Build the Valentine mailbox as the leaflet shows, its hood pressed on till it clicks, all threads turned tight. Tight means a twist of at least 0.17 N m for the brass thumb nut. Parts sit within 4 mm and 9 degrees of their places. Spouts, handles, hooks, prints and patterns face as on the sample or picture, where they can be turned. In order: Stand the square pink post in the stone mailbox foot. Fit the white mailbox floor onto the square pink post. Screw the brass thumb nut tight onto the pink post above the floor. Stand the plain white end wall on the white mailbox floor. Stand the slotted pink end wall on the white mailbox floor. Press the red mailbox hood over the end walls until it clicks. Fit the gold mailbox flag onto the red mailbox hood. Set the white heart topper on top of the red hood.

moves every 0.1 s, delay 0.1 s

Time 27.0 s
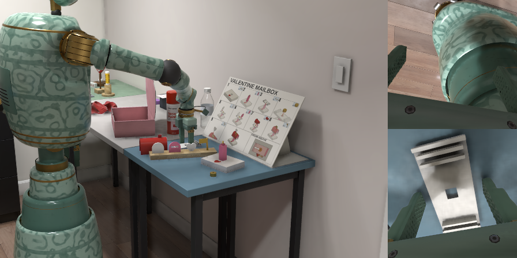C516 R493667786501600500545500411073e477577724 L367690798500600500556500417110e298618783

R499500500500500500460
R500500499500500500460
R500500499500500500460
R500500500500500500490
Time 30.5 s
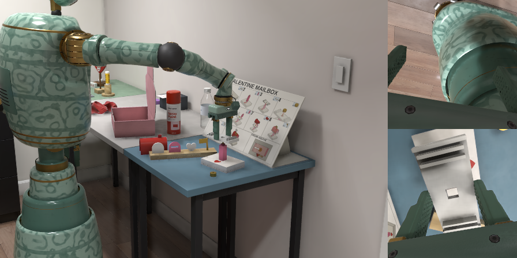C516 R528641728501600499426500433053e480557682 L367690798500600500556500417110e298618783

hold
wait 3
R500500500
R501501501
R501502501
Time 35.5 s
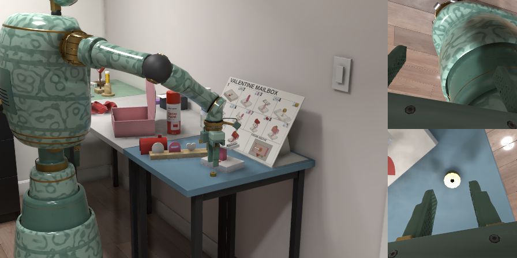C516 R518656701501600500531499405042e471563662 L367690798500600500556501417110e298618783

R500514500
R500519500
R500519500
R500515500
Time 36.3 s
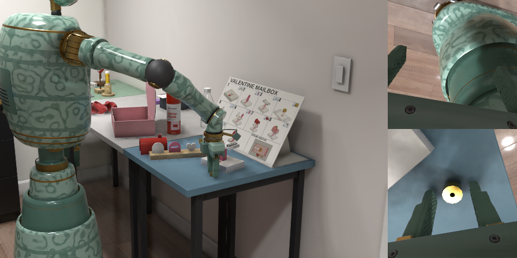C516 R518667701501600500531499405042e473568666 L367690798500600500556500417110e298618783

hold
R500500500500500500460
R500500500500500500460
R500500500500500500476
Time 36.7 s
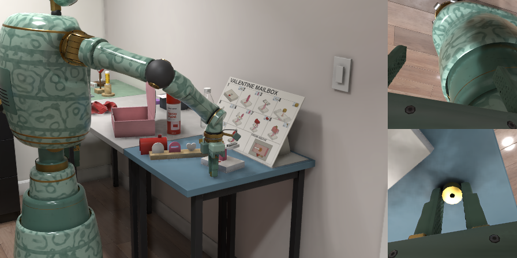C516 R518667701501600500531499405023e473568666 L367690798500600500556500417110e298618783

Re501497502
hold
hold
R499500500
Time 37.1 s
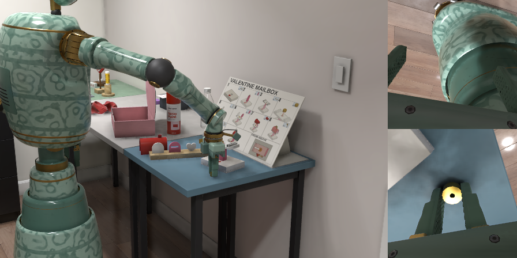C516 R518667701501600500531499405023e473567667 L367690798500600500556500417110e298618783

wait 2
R500494500
R500487500
R501476502500499500500
R501467505500497500500
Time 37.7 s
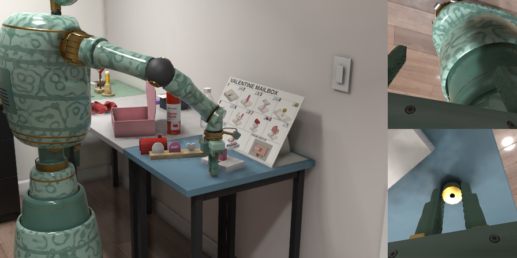C516 R518665701501600500531499405023e473566665 L367690798500600500556501417110e298618783

R503461510500493500500
R505460515500490500500
R507463519500488500500
R509469522500486501500
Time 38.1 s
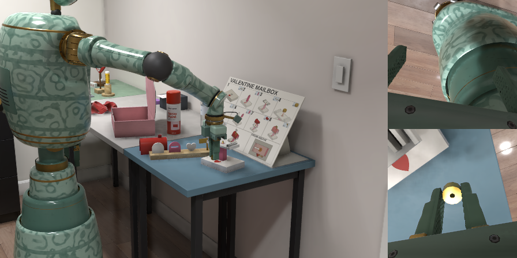C516 R519650705501600500539499408023e471561662 L367690798500600501556501417110e298618783

R509476524499485501500
R509480525499484500500
R509485526500484499500
R510489525500484500500e511496522
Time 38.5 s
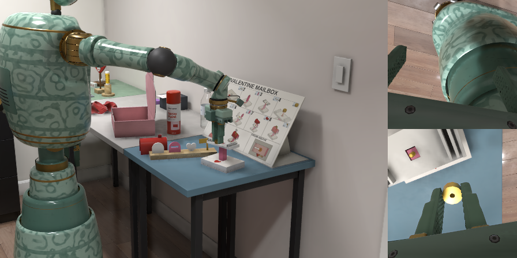C516 R523638716501600499560499420023e476558669 L367690798500600500556501417110e298618783

R510494525500484500500
R509499523500485499500
R506505517500489499500
R504509511500493500500
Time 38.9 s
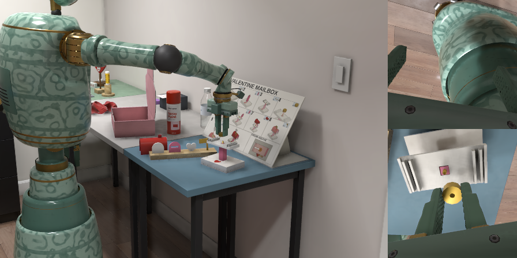C516 R527636725501600499575499434023e479558676 L367690798500600500556501417110e298618783

R502510506500496500500
R500508503
R499504500
hold
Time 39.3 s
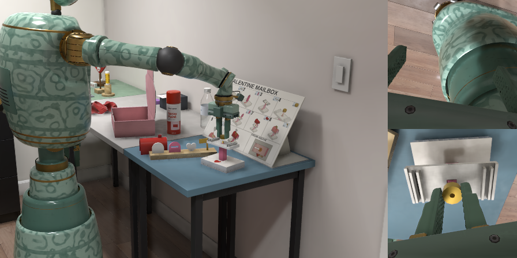C516 R528640728501600499579498439023e480560680 L367690798500600500556500417110e298618783

hold
hold
R500500500
R500501500
R500502501
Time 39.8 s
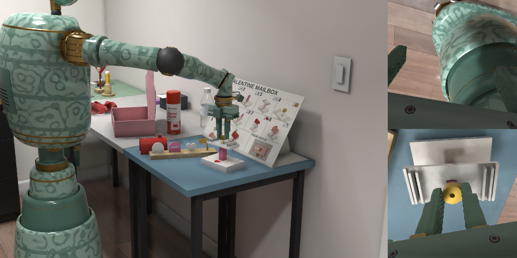C516 R528640728501600499579498439023e480560680 L367690798500600500556500417110e298618783

R500502501
R500503500
R500504499
R500504499
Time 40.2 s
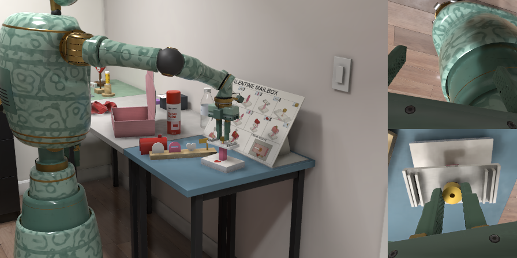C516 R528642728501600499579498439023e480561681 L367690798500600500556500417110e298618783

R500504500
R499503500
R499502500
R500501500
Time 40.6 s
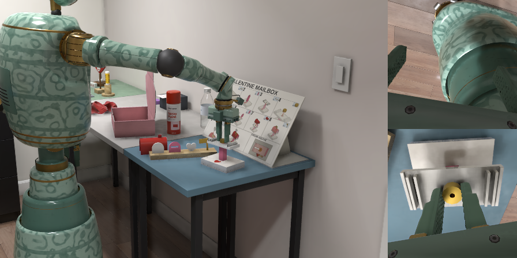C516 R528643728501600499579498439023e480562681 L367690798500600500556500417110e298618783

R500501500
hold
hold
R500501500500513500500
R500501500500527500500
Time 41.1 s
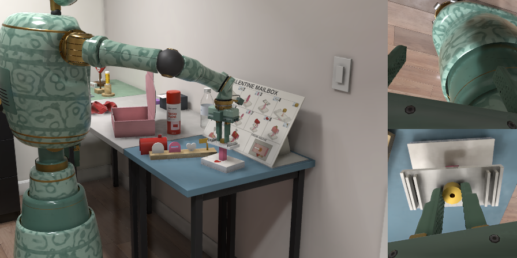C516 R528643728501600499578498438023e480562682 L367690798500600500556500417110e298618783

R500501500500541499500
R500501500500550499500e501494502
R500501500501555499500
R500501500501554499500
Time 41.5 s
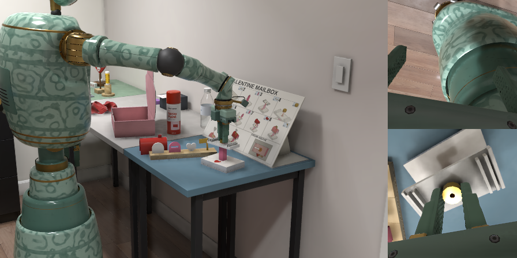C516 R528643728501600499538498407023e480560682 L367690798500600501556500417110e298618783

R500501500500542499500
R500501500500528500500
R500501500500521500500
R500501500500519500500
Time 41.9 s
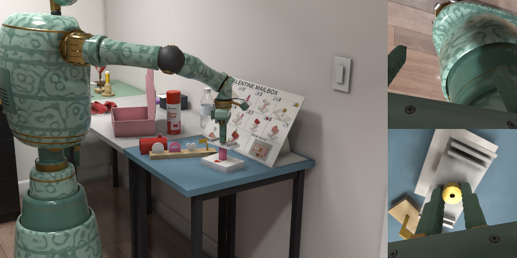C516 R528644728501600499474499403023e481559683 L367690798500600500556500417110e298618783

R500501500500518499500e501496502
R500501500500521499500
R500501500501534500500
R500501500501547500500
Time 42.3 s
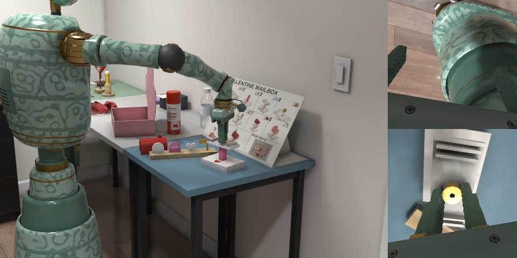C516 R528644728502600498451499413023e481558683 L367690798500600500556500417110e298618783

R500501500500555499500
R499501500500555499500e502492505
R500501500500546499500
R500501500500535500512
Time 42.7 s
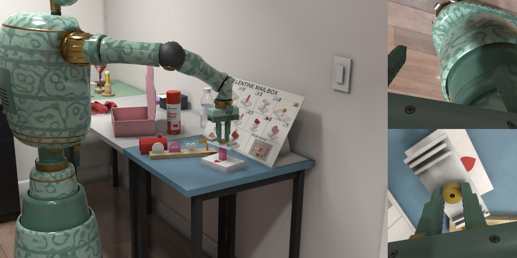C516 R528644728501600499406501467023e481556684 L367690798500600500556500417110e298618783

R500501500500520500500
hold
hold
hold
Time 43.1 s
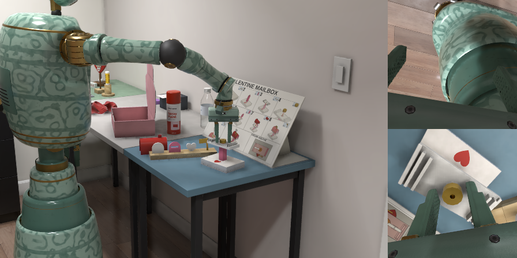C516 R528644728501600498400501500035e481555685 L367690798500600500556501417110e298618783

hold
hold
R500500500500488500500
R500500500500474500500
R499500500500460500500
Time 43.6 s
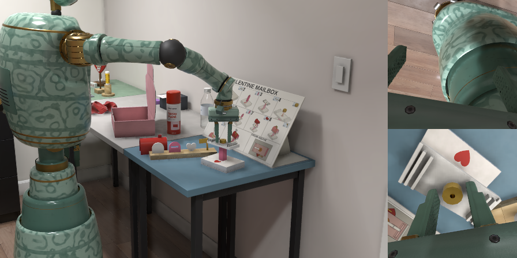C516 R528644728501600498400501494035e481555685 L367690798500600500556500417110e298618783

R499500499500451500500
R500499500500446501500
R500499500499445501500e499503499
R500499500499445500500
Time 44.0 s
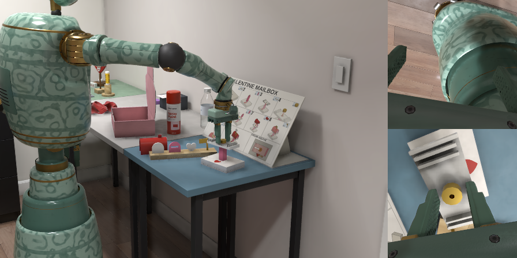C516 R528644728502600499425500434035e481558683 L367690798500600500556500417110e298618783

R500500500500445500500
R500500499500445501500
R500500500499445501500
R500499501499445500500e500503500
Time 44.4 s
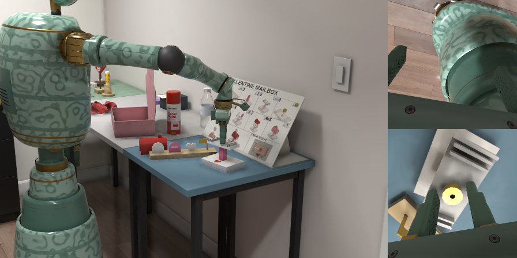C516 R528644728501600499495499400035e480560682 L367690798500600500556500417110e298618783

R500499501500445500500
R500499500500445500500
R500500499499445501500
R500500499499445501500
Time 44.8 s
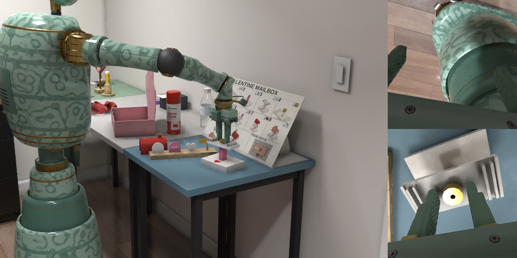C516 R528644728502600499575498433035e480562682 L367690798500600500556500417110e298618783

R500499500500445500500e500502499
R499500500500445500500
R500499500499445500500
R500500500499445500500
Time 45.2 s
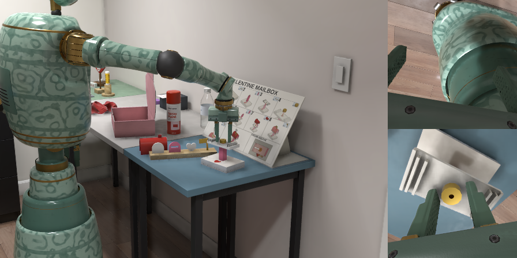C516 R528644728501600499600498496035e480563681 L367690798500600500556500417110e298618783

R500500500500445501500
R500499500500445501500
R500499499499445500500e500501500
R500499500499445500500
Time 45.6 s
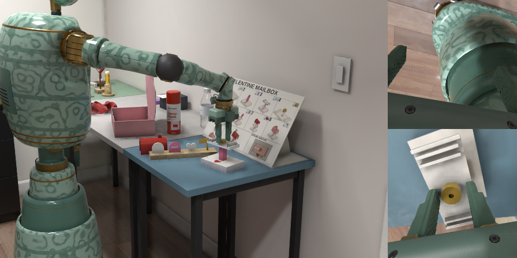C516 R528644728501600499573500569035e479566681 L367690798500600500556500417110e298618783

R500500500500445500500
R500500500500445501500
R500500499500446500500
R499499500500454500500
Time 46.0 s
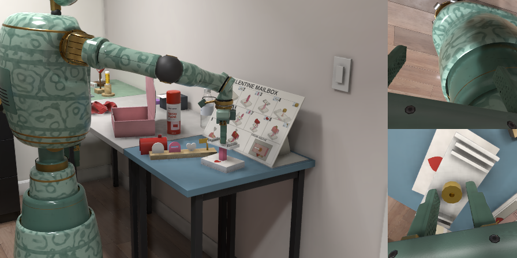C516 R528644728501600499502501600035e479567680 L367690798500600500556500417110e298618783

R499499500499464500500
R500499501499475500500e501499502
R500500501500484500465
hold
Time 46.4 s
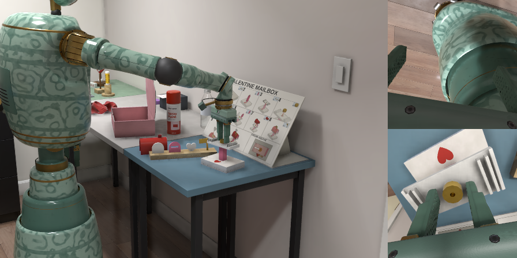C516 R528644729502600498447502585035e479568680 L367690798500600500556500417110e298618783

hold
hold
hold
hold
R500500499500512500500
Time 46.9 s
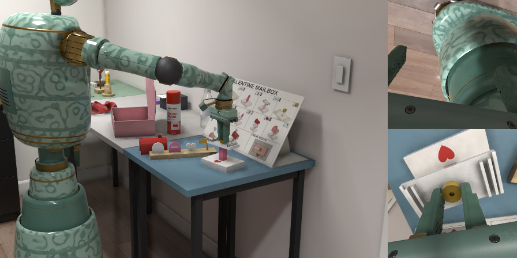C516 R528644729502600499444502583023e479568680 L367690798500600500556500417110e298618783

R500500499500526500500
R500500500500540500500
R499500500500550500500
R499500500500555499500e502494502
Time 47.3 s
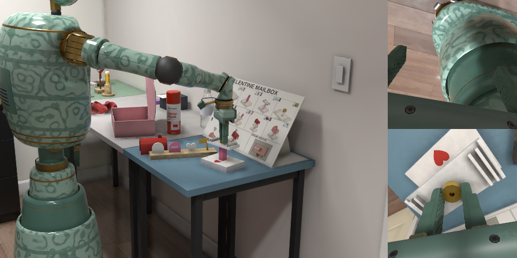C516 R529644728501600498483502599023e479568680 L367690798500600500556500417110e298618783

R499500500501555499500
R500500501501555500500
R500500501501556500500
R500500501501556499500
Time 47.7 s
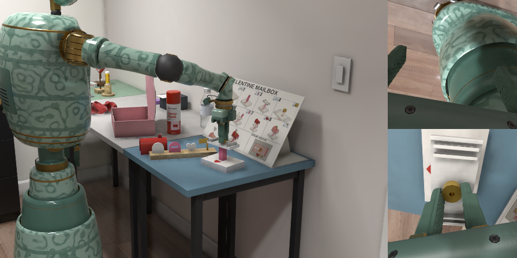C516 R528644728501600498559501581023e479566681 L367690798500600501556500417110e298618783

R500500501501556499500e501494500
R500500502501556499500
R501500502501555499500
R501500502501555498500
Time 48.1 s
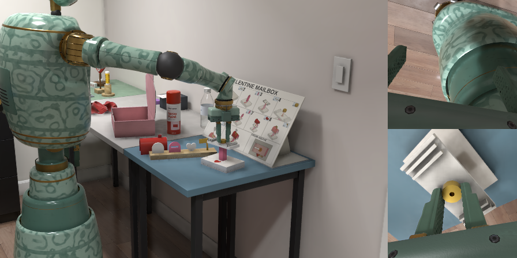C516 R528644728500600497600500504023e480564682 L367690798500600501556501417110e298618783

R501500501502555498500
R501500501502556498500e501494500
R502500501501556498500
R502500501501556498500
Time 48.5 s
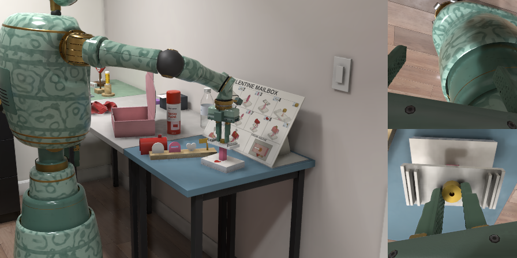C516 R528644728500600498579499438023e480562682 L367690798500600500556500417110e298618783

R502500501501555498500
R502500501501556498500
R502500501500556498500e501493503
R502501501500555498500
